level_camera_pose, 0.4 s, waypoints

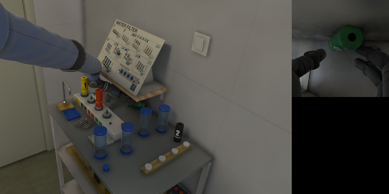R -1 764 1259, 89 44 10, -15 7 99, 56, tips 0 -40 177, 15 38 178, -15 38 178. Base. Camera 814, 4 51 86, 100 -8 0
R500691565589544510485507599056t500500500i500500500m500500500 B500500500

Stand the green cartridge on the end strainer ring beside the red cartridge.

R499696564586550511486503599056
